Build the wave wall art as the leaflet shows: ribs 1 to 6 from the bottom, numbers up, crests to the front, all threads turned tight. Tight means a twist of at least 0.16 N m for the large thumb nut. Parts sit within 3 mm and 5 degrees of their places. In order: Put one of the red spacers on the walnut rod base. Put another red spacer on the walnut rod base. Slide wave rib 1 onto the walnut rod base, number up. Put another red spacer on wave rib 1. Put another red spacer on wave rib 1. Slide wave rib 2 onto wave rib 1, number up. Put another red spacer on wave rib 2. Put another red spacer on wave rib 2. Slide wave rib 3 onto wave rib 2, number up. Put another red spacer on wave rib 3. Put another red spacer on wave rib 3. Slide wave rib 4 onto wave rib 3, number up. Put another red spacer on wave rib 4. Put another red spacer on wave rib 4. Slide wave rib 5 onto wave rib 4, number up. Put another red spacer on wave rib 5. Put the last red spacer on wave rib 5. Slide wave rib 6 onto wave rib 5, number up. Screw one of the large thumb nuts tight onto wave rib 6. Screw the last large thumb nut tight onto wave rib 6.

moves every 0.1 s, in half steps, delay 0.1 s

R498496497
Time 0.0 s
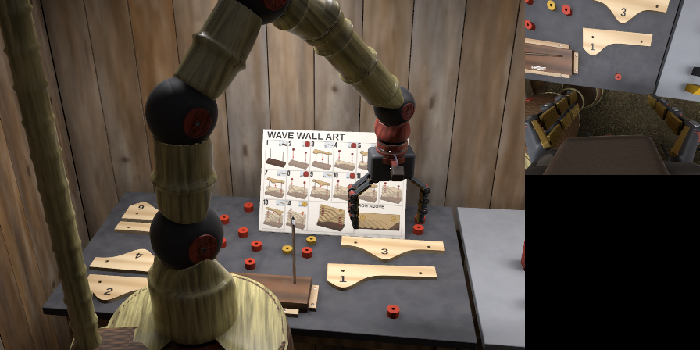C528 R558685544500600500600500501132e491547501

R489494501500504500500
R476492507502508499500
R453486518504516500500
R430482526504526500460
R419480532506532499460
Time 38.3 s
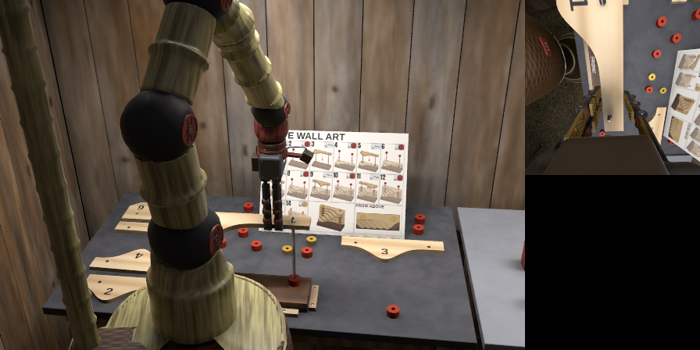C528 R496696571500600500517500599043e468549507

R499582498
R501582497
R501580497
R498574497
R498564497
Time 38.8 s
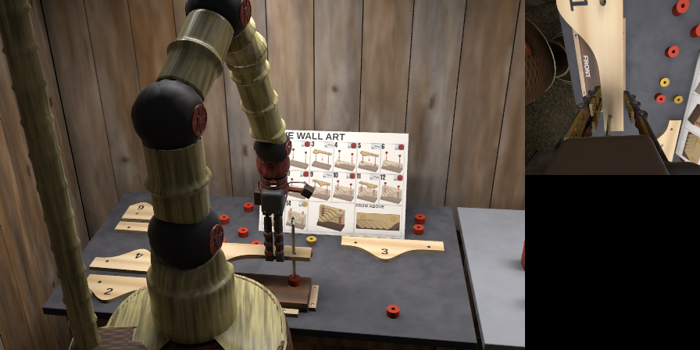C528 R496719571500600500517500599043e475560523

R501548497
R501532497500500500517
R498516497
hold
hold
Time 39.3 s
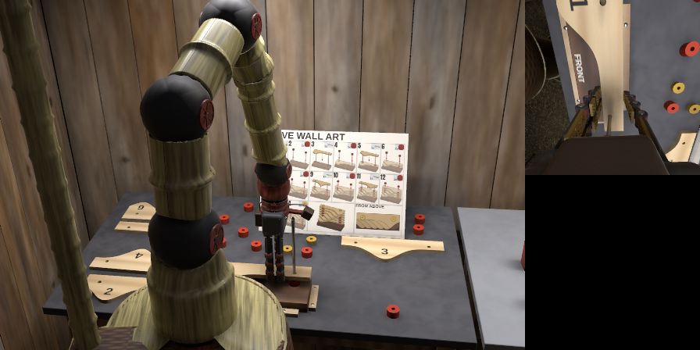C528 R496732571500600500517500599043e478568531

hold
hold
hold
hold
hold
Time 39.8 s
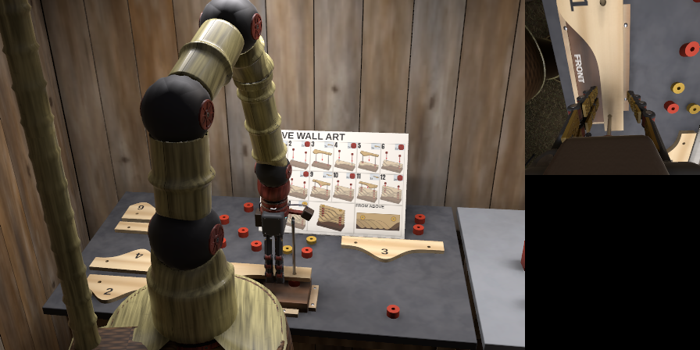C528 R496732571500600500517500599060e478568531

hold
R499490498
R497480502501502502500
R492460514502504508500
R491442528502506512488
R500434548503510517500
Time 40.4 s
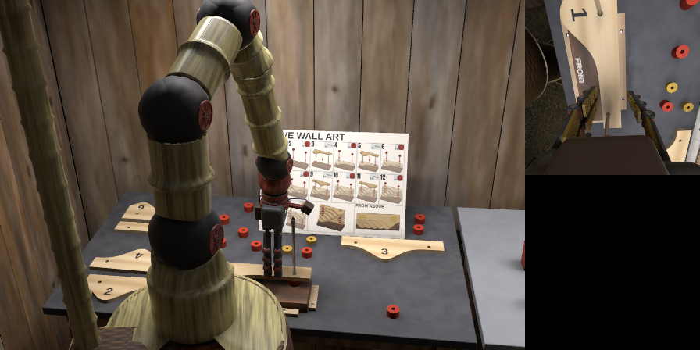C528 R494725575496600501520499598060e477564527

R510438563505512520500
R527452576507514524500
R539470581508514526500
R550494580508514526500
R557516571509514525500
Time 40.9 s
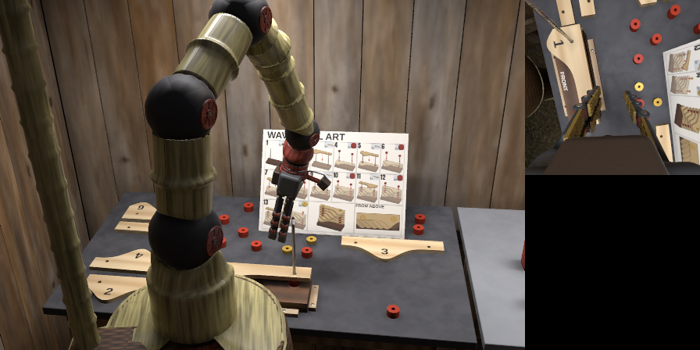C528 R502715594475597508532500595048e486567532

R559536559510514522500
R557552548509512520500
R547560533508510514500
R537558520507506508500
R521542509
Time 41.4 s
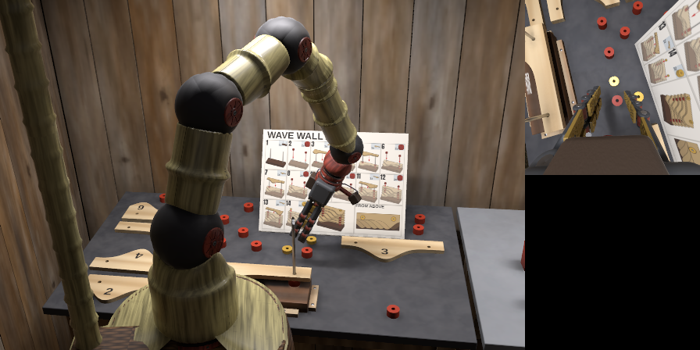C528 R515727606462591516540501592048e501582541

R512524500502502499500
R503510498
hold
hold
hold
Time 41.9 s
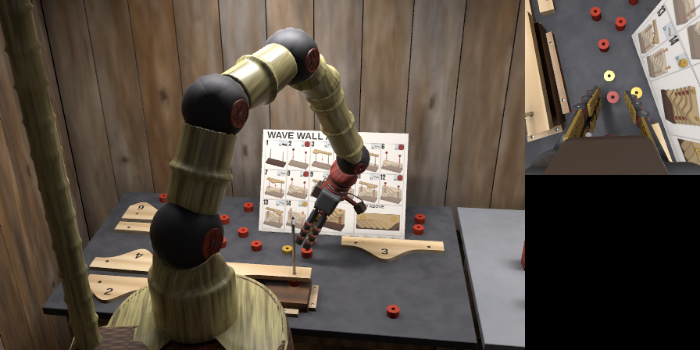C528 R518732607461591517541500591048e505588543

R497514499
R496530498
R496538498
R500532500502500499468
R498524497
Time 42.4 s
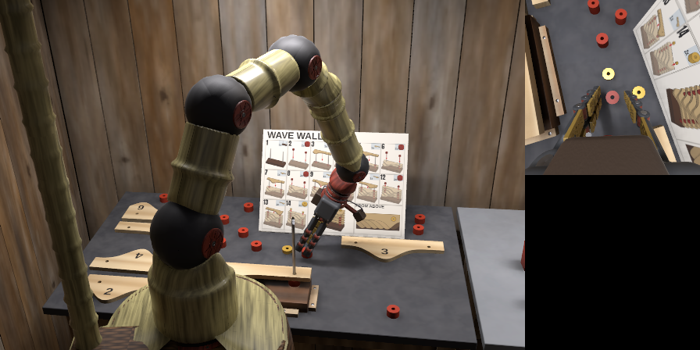C528 R518740607461591517541500591048e507593546

R498512497
hold
hold
hold
R499498498
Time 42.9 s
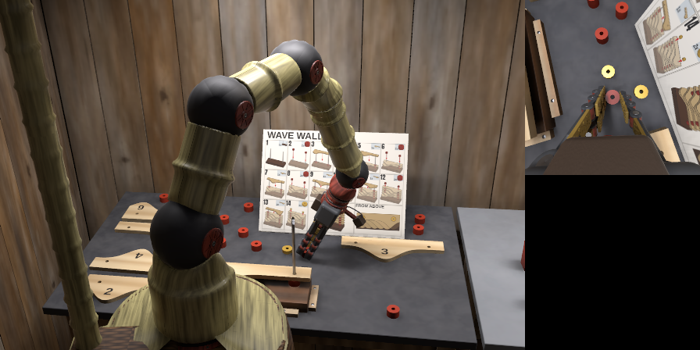C528 R518742607462591517541500591028e507594546

hold
Re505496513
hold
hold
hold
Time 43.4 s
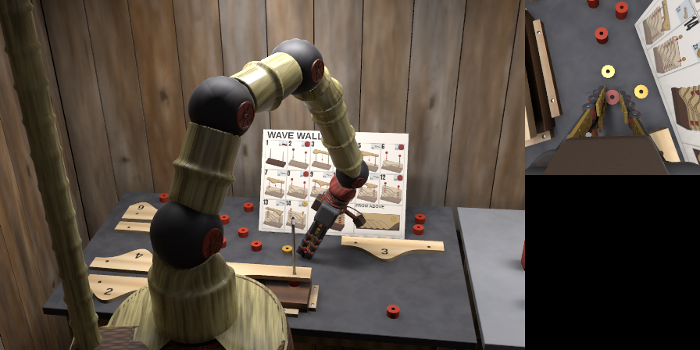C528 R518742607462591517541500591027e508594546

R498484497
R498468497500502500500
R497440490
R495418482500504500500
R495402475500506500500
R494400469498506501500
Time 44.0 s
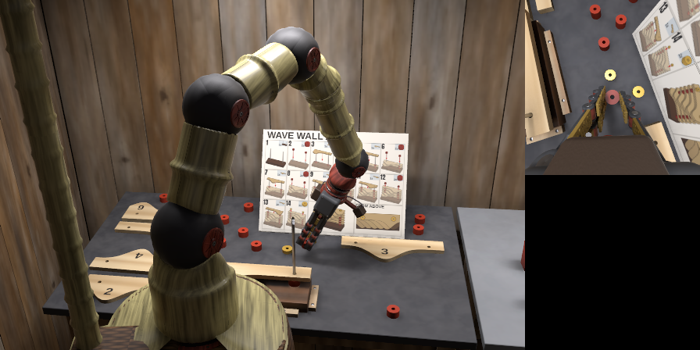C528 R518731605462591519543499590027e504585541

R494400465498506501500
R493402463498506501500
R490404458498506501500
R488406451498506501500
R487410445498504501500
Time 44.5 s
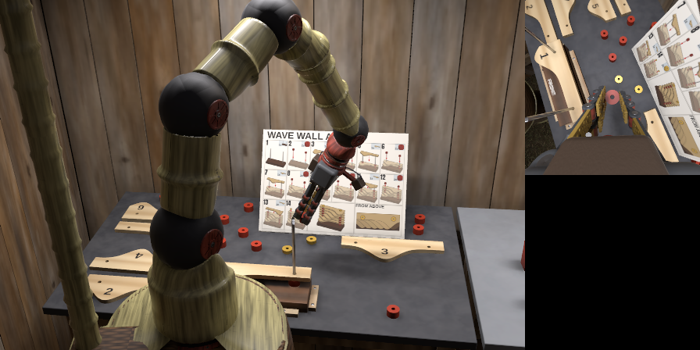C528 R516703595464591521549499587027e493562522

R486416439498504501500
R481426430499506503500
R477438423499506503500
R475456420498504501500
R475476424
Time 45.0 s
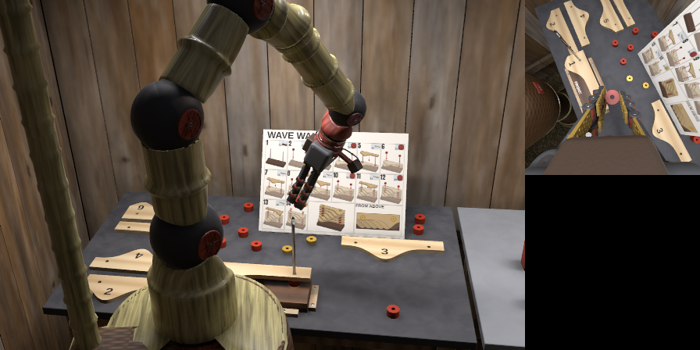C528 R511685579465591524554499584027e483552506

R480490445
R487498466
R496500484
hold
hold
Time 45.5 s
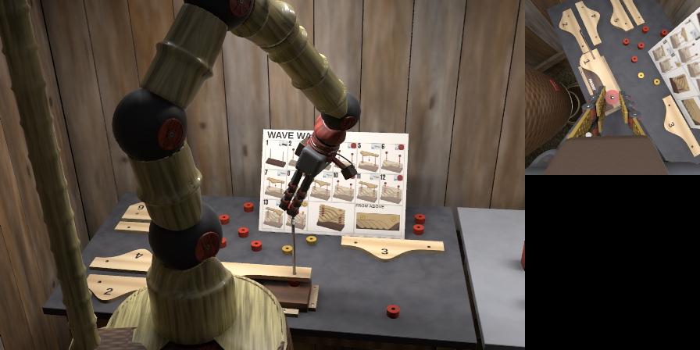C528 R507683567465591523554499584027e476548498

R498496497
hold
hold
hold
R498496497
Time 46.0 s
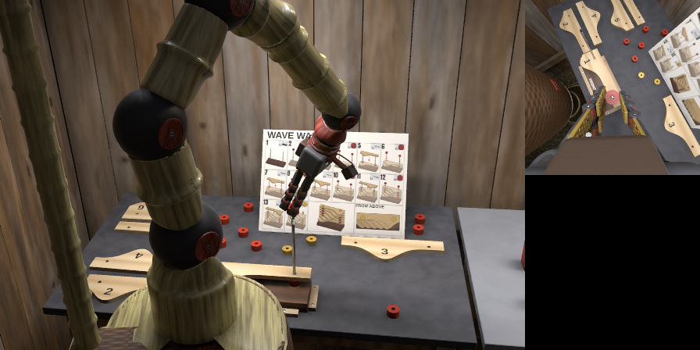C528 R507683566465591523554500584027e476548498

hold
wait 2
R499504498
R497510499
R497512499
R499512498
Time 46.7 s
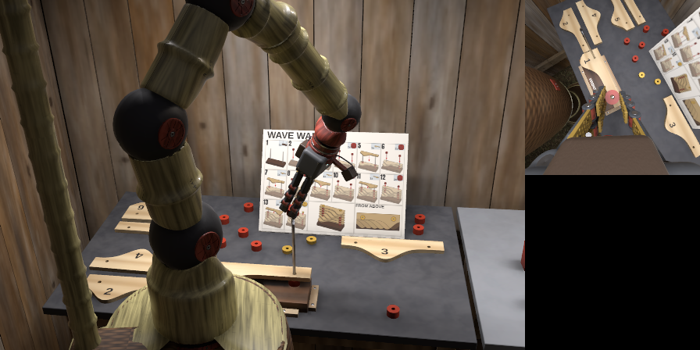C528 R507684566465591523554500584027e477549498

R498512497
R498512497
R498520497
R496530498
R497546499
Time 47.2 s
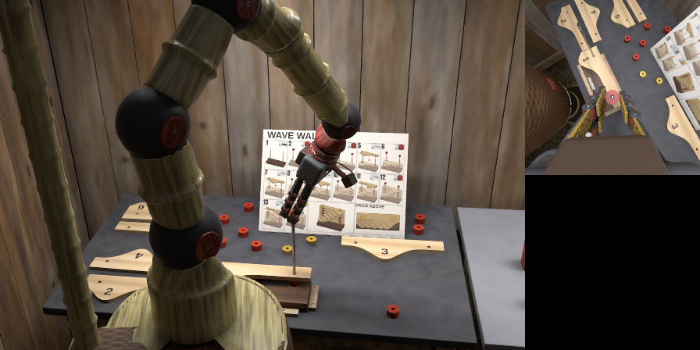C528 R507688566465591523554500584027e479550501

R499562498
R498574497
R498578497
R498580497
R498578497
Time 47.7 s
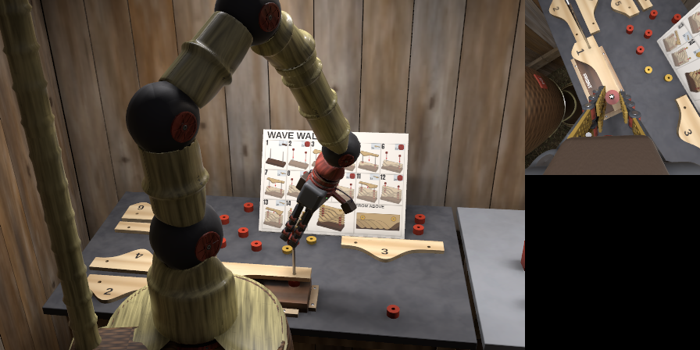C528 R507706566464591523554500584027e488559509

R498570497
R498560497
R498546497
R498532497500502500519
R499514498
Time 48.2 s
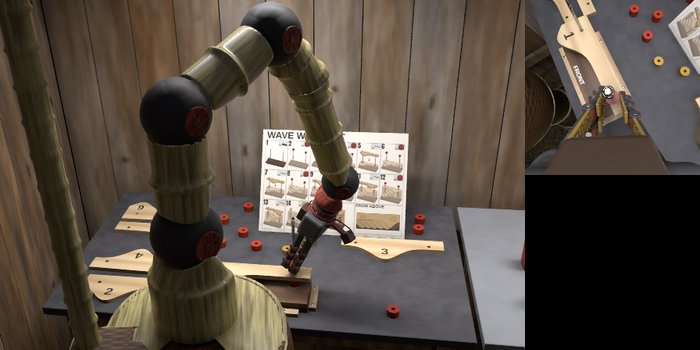C528 R507726566464591523554500584027e497571517

R499502498501500497500
hold
hold
hold
hold
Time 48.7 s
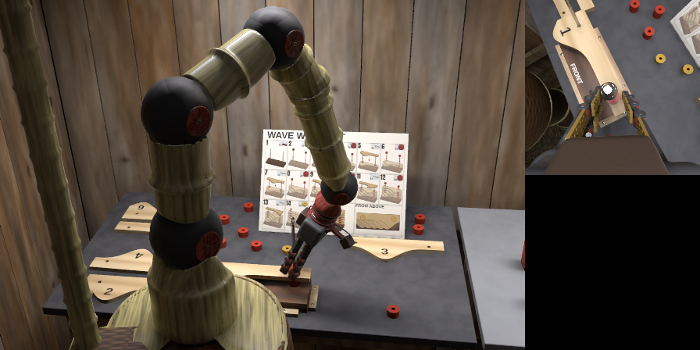C528 R507727566465591523555499584044e497571517

hold
hold
hold
R496486500
R492472502
R480446509
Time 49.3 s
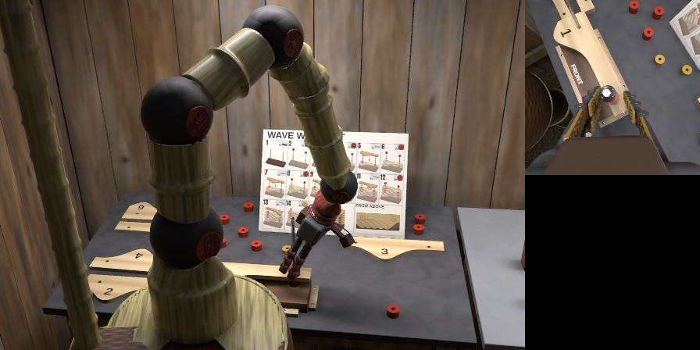C528 R507725567465591523555499584046e495569516

R467424514
R455412526500498500500
R446414535499498503503
R439426546499498503500
R435440555
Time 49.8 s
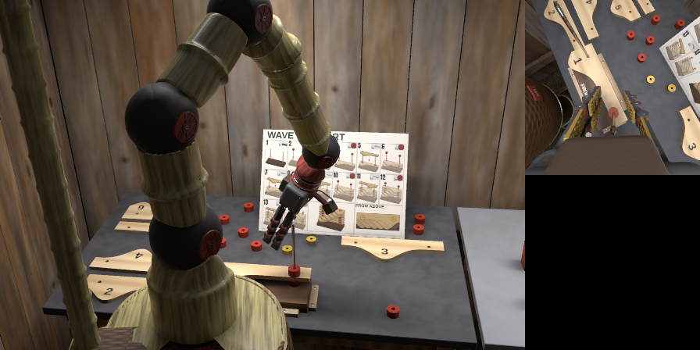C528 R495704575466591523554499584046e481557511

R435462567501496502500
R440484576501496502500
R450514581
R463536585501498502500
R478554584
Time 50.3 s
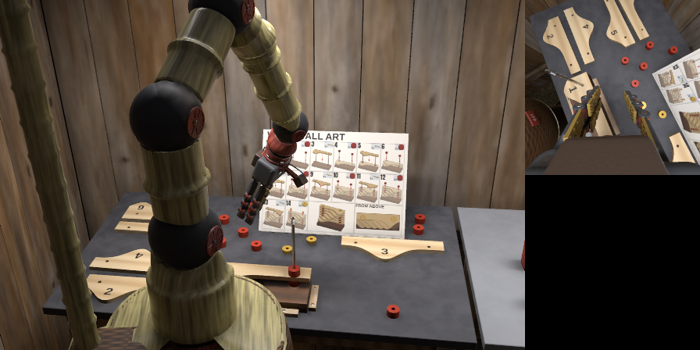C528 R481702594465591521552500585049e476557517

R492566578503498501500
R503576570503498501500
R511580560503498501500
R515580547
R514576533
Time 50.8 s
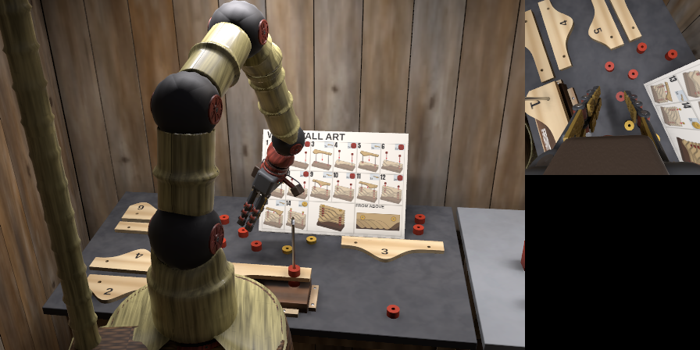C528 R481722613464591520550501587049e481573539

R510554517
R505530504
R501512497
R498502497502500499500
hold
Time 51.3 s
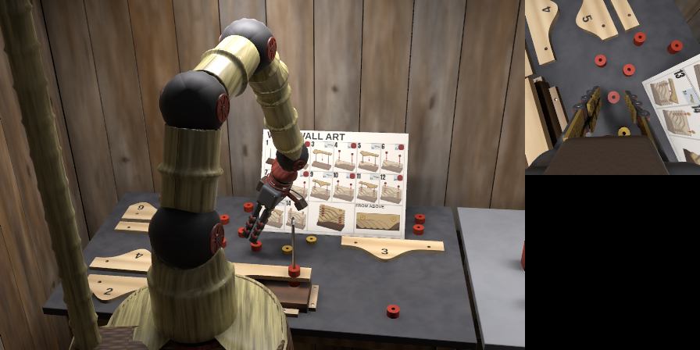C528 R482732617464591521550500587049e484583547

Re507498521
hold
hold
R499514498
R499532498
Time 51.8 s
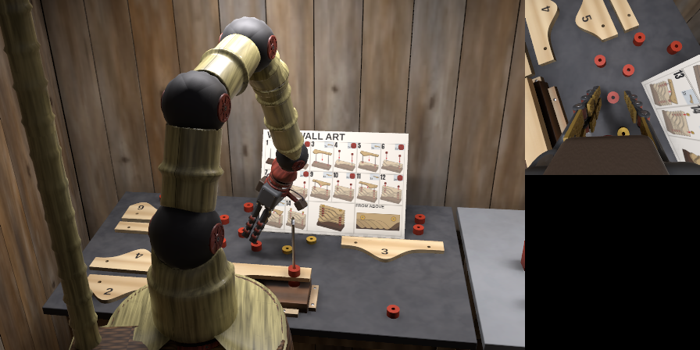C528 R483733617464591521550499587049e485583548

R499540498
R499534498500500500467
R498524497
R498514497
R499504498
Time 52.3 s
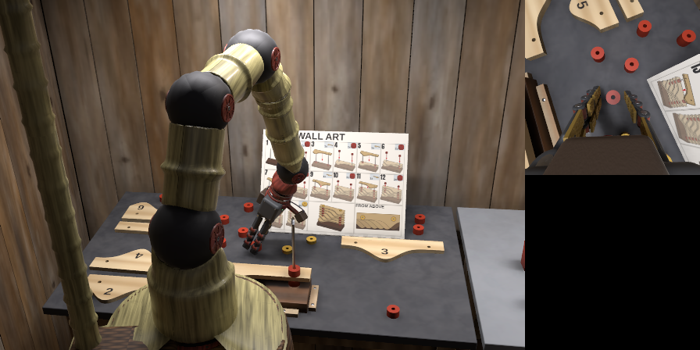C528 R482742617464591521550500587049e486590551

hold
hold
hold
hold
hold
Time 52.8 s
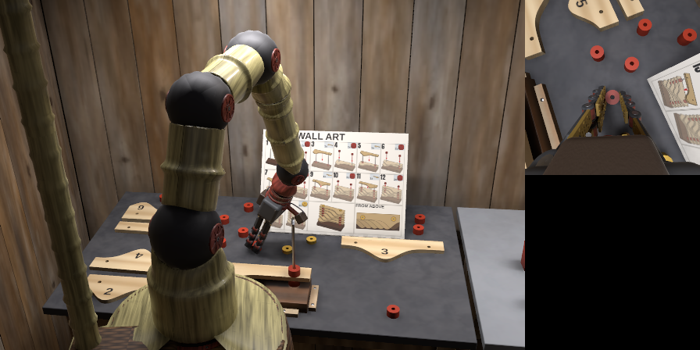C528 R483743617464591521550500587027e486590552

R498484497500498500500
R497466495
R492440486500494500500
R484418477500488500500
R479404468500486500500
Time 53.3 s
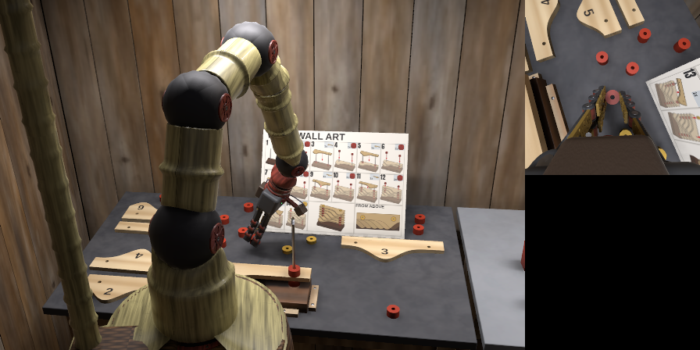C528 R482734615463591520547499588027e485585549

R477402463498484501500
R473402460498482501500
R472404458498480501500
R471406452498480501500
R470408451498480501500
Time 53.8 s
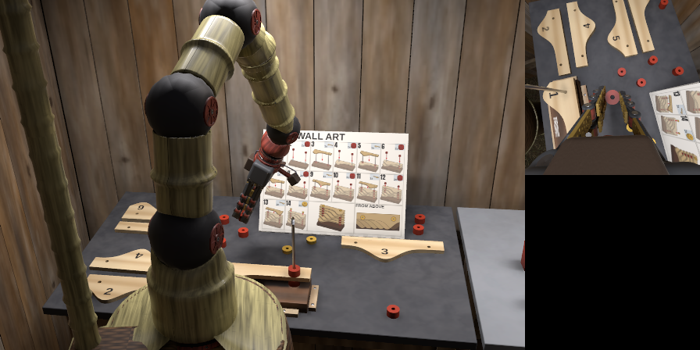C528 R475708606461591515533499594027e478567534

R468412444498480501500
R465416439498482501500
R460426430497482502500
R458438425497482502500
R458458422498484501500
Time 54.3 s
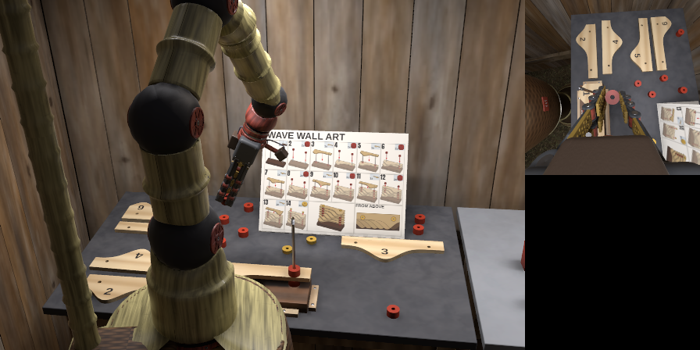C528 R464686588459591507516499599027e467551511

R462476425498488501500
R472490442498492501500
R483496466
R493498483
R499498494
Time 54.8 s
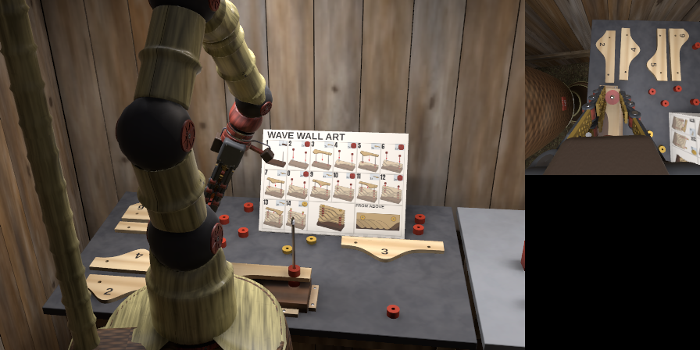C528 R458683575459591505510499600027e463548501

Re505492518
hold
hold
R502504496
R503510498498498501500
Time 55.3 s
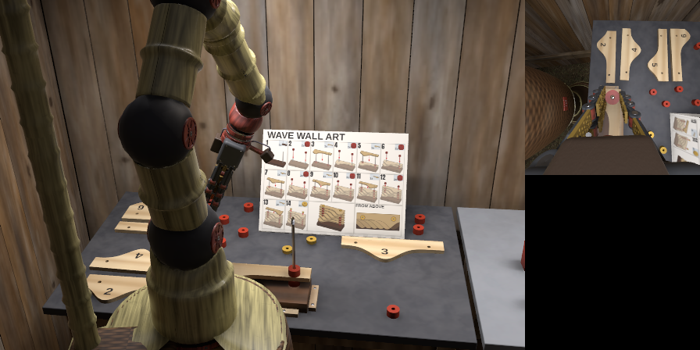C528 R458683575459591504510500600027e463547501

R502512499
R502512499
R501512497
R501514497503502501500
R501520497
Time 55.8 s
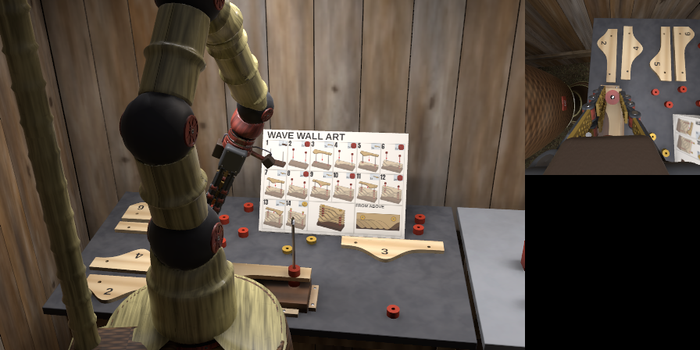C528 R458687575458591503509500600027e464548504

R500530496500500500500e510510529
R501546497e512518541
R501564497e516526553
R501576497
R501578497
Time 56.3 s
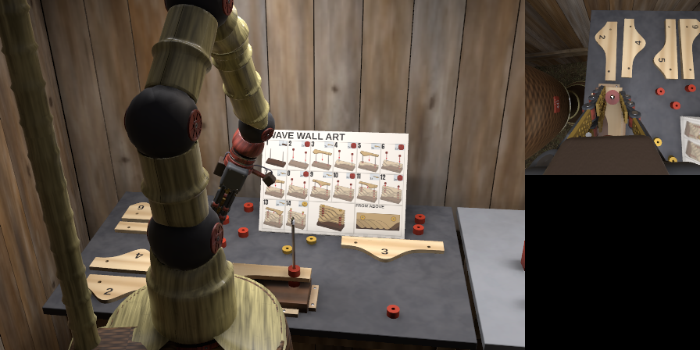C528 R458700575458591503509501600027e467553513

R501578497
R502576496
R501570497
R501562497
R501548497
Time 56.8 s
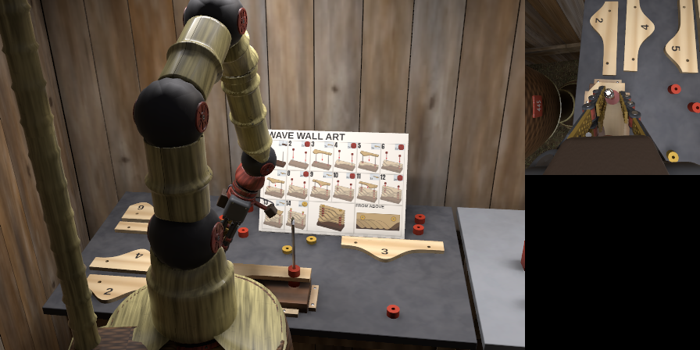C528 R458721575457590503509501600027e472565527

R501532497502500499519
R501514497
hold
hold
hold
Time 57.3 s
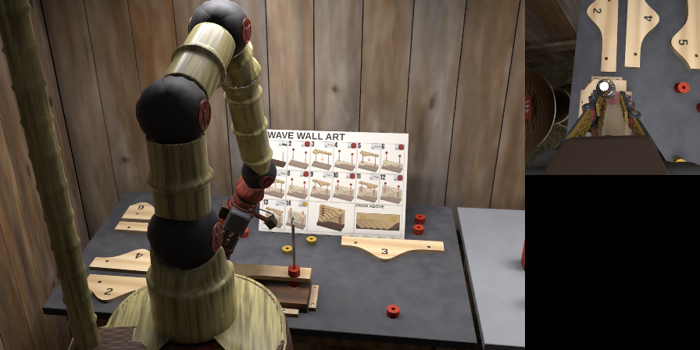C528 R458728575458591504509500600028e473570531

hold
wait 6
R502498499
hold
R502498499
hold
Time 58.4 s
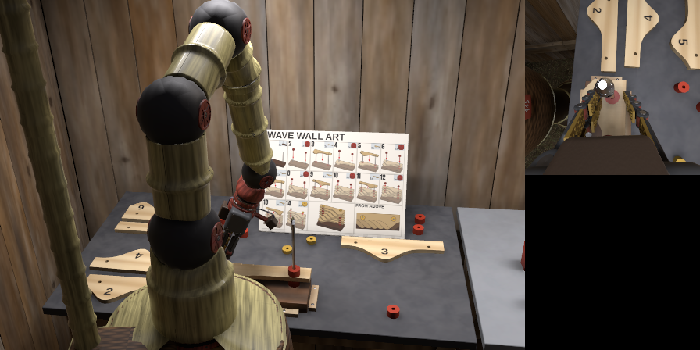C528 R458728575458591504509500600046e474570531

hold
R499488498
R493474499
R475450500501500497500
R454432501501502493513
R436438500499502487500
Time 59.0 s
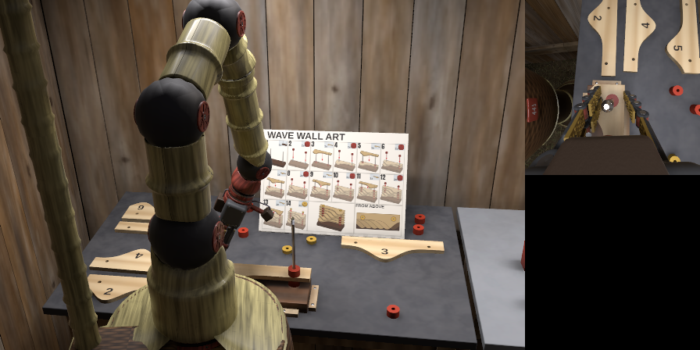C528 R453719576460592504510500600046e468563525

R423458502498502480500
R414490507495504475500
R412518506496504472500
R417544503496504472500
R427558500496506472500
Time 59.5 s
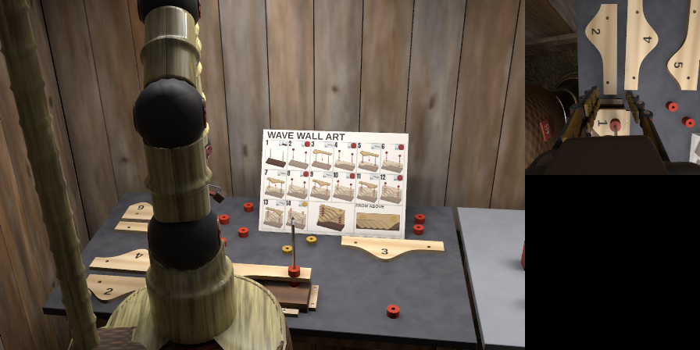C528 R433717578481598502512500599059e453557525

R436564497498506476500
R444564495498504480500
R462548494500502488500
R478530494500502496500
R493510495
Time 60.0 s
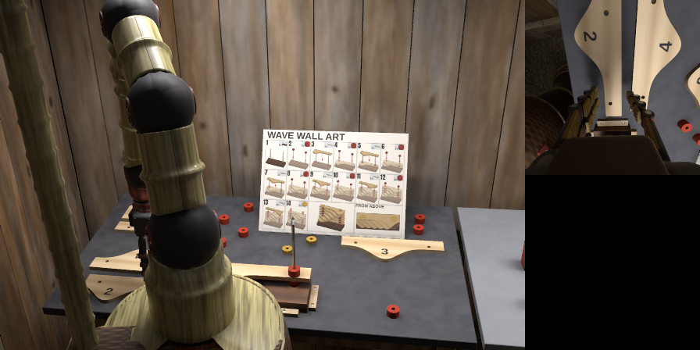C528 R417733578500600500515500599059e432566540

hold
hold
R502498499
hold
hold
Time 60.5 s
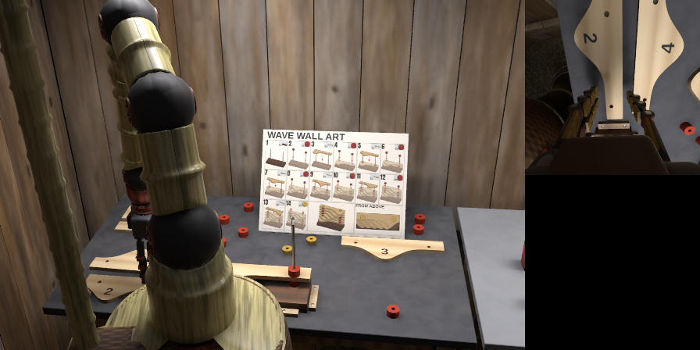C528 R417734577500600500516500599059e431568542

hold
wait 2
R503514501
R501532502
R501538502
R501532502503500501473
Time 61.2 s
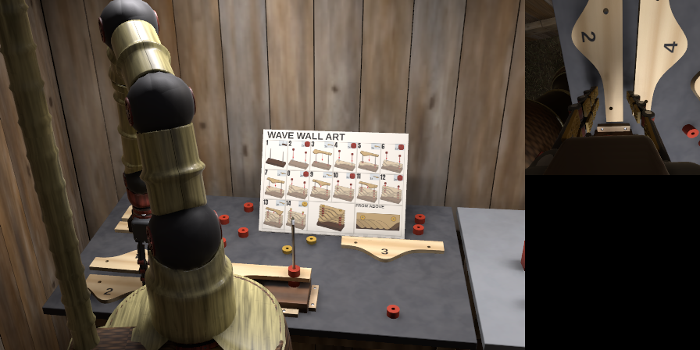C528 R417739578500600499516501599059e430572546

R503524498
R502514496
hold
hold
hold
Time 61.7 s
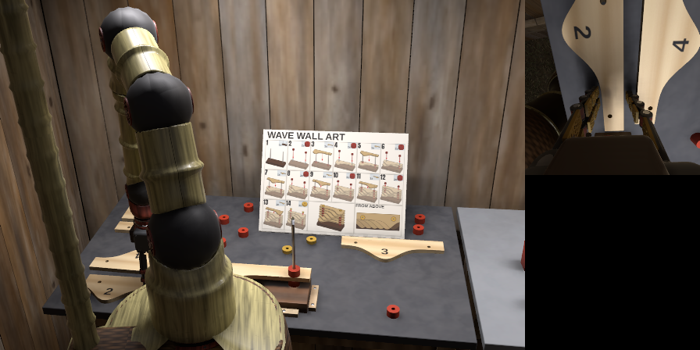C528 R417744578500600501516500599047e429575548

hold
hold
hold
hold
R501482497
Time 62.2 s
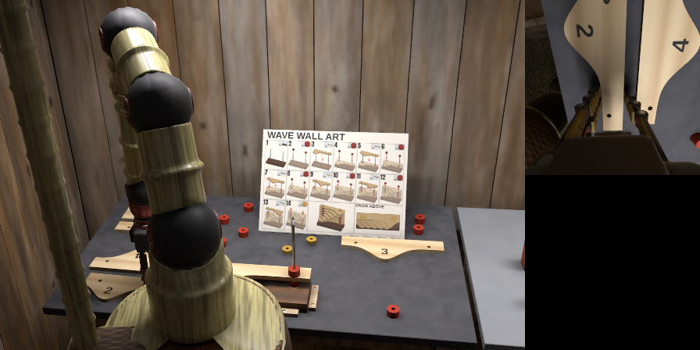C528 R417744578500600500516500599044e429575548

R501464497
R501436497
R502412492
R504396491
R505392488
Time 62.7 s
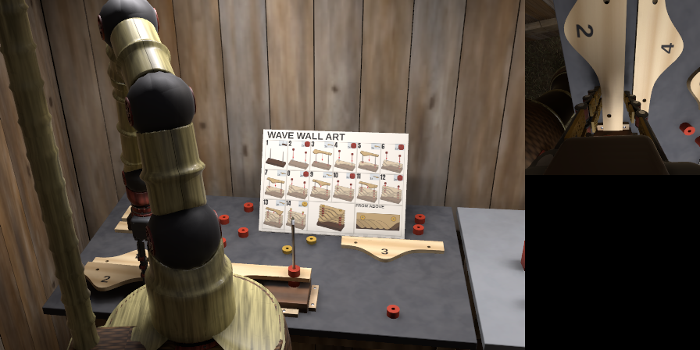C528 R417732577500600501516499599044e432566540

R509392488
R515392487
R524394486497498499500
R533396486
R546402483
